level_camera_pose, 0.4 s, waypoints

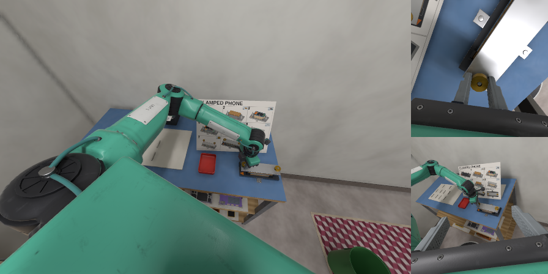R 512 186 2, -46 45 77, 89 18 42, 110. L 201 639 348, 1 100 1, 28 1 -96, 27. Base. Head 30 50. Camera 1558, 0 77 64, 100 0 0
R628546251454545577589518542110 L550660337501600501528501404027 B500500500 E500500

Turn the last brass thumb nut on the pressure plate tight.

L550660337500600503445503416015
